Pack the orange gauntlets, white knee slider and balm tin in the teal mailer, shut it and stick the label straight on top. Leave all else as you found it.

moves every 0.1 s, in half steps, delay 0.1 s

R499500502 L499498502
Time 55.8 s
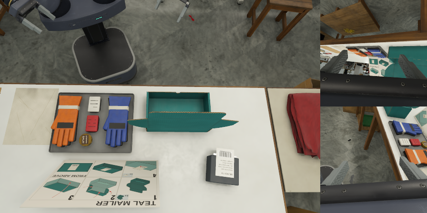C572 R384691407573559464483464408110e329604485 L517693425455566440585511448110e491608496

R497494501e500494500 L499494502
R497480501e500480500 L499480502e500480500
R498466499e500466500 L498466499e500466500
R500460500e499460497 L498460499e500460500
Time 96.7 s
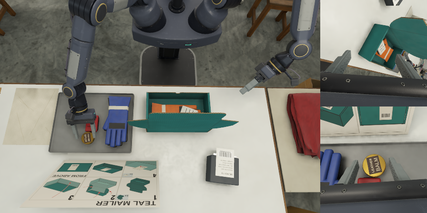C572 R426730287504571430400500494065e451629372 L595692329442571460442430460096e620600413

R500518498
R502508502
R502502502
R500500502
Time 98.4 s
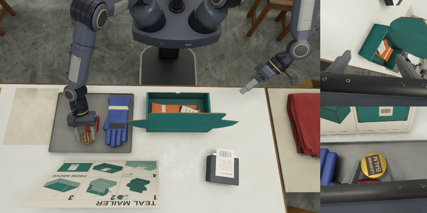C572 R426730286504571429400500494054e451630372 L595692329442571460442430460096e620600413

R543420522500470500500
R565426529500466500500
R584436532500466500500
R594450535500468498500
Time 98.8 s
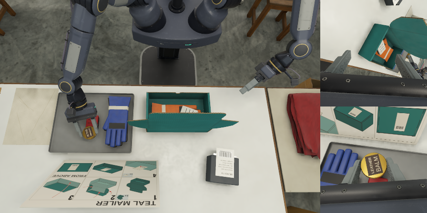C572 R435715290517571431403499475054e454619379 L595692329442571460442429460096e620600413

R602462536500470498500
R606470535500470500500e531466524
R608478535500472500500
R608486535500474500500
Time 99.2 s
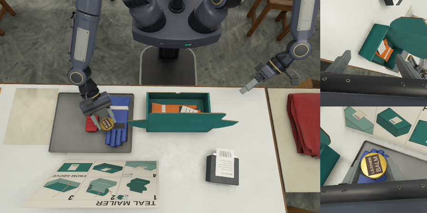C572 R457706297533571437411499453054e460609386 L595692329442571460442429460096e620600413

R610490535500474500500
R609496533500474500500
R607502533500472498500
R609508533500472498500
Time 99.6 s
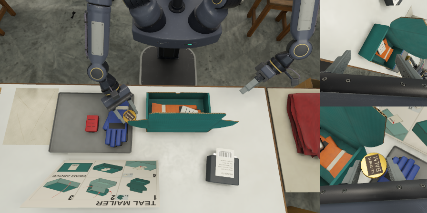C572 R480704305544571445422499437054e464605390 L595692329442571460442429460096e620600412

R609514531500472500500
R605520529500472500500
R601532528500468500500e535518468
R596542523500464500500
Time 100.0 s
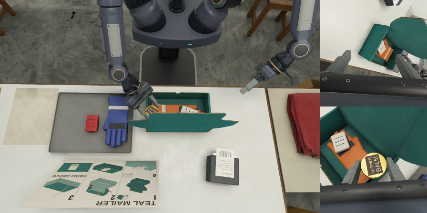C572 R504708311555571455437500422054e469606388 L595692329442571460442429460096e620600412

R576550517500464500500
R552556507500468498500
R528552502500476498500
R510540501500488500500
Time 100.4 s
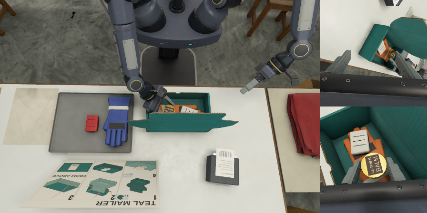C572 R521719314565571471460500409054e475614377 L595692329442571460442429460096e620600413

R500524502
R499512504
R498506502
hold
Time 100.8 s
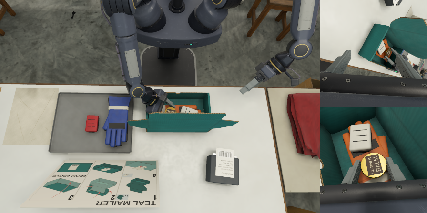C572 R523725314566571475465500406054e476619373 L595692329442571460442429460096e620600413

R498498502
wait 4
R498498502
hold
R498500502
R498500502
hold
